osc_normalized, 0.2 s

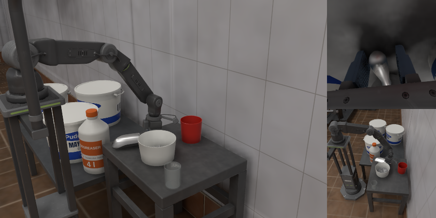R 509 49 187, -8 3 -100, -34 -94 0, 44. Camera -198 -1107 872, 52 77 -37, 83 -56 -3

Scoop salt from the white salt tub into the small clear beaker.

[0.000, 0.000, 0.000, 0.000, -0.001, 0.007, 0.91]
